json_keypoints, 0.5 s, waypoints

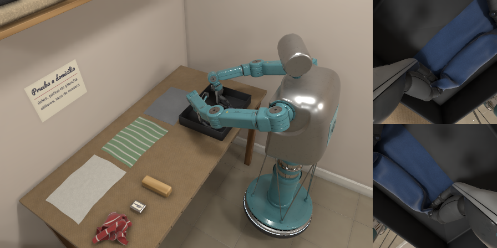R 462 -101 843, -92 0 -39, 39 0 -92, 0, tips 15 42 124, 21 56 126, 4 53 124. L 462 108 842, -92 0 -40, -40 0 92, 0, tips 16 -39 124, 21 -55 125, 4 -54 125. Base. Camera -125 1207 2006, 43 -60 -68, -84 -54 -6
{"right": {"points": [571.9, -100.7, 889.9, 457.7, -101.1, 851.7, 465.6, -101.1, 833.3], "thumb": [15.3, 42.4, 123.9], "index": [20.6, 55.9, 125.7], "middle": [4.3, 52.7, 124.1]}, "left": {"points": [572.5, 107.3, 889.6, 458.4, 107.6, 851.2, 466.3, 107.6, 832.8], "thumb": [15.9, -39.3, 124.3], "index": [21.0, -54.5, 125.0], "middle": [4.3, -53.6, 125.3]}, "base": [0.0, 0.0, 0.000]}

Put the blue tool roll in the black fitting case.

{"right": {"points": [566.0, -101.2, 922.0, 464.2, -101.5, 857.8, 476.2, -101.5, 841.8], "thumb": [16.4, 50.5, 120.8], "index": [20.2, 49.0, 123.4], "middle": [4.3, 53.1, 124.3]}, "left": {"points": [566.6, 107.7, 922.2, 464.8, 108.2, 857.9, 476.9, 108.1, 841.9], "thumb": [16.0, -48.3, 121.3], "index": [20.5, -48.6, 122.9], "middle": [4.4, -51.5, 124.3]}}
